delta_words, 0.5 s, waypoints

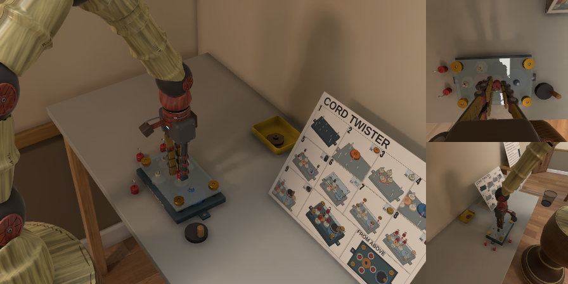R -91 964 1058, 0 100 1, 54 0 -84, 19. Base. Camera 1034, -1 64 77, 100 1 0

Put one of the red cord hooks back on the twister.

R up 2 away 1 cw 1 open 13 B501500500
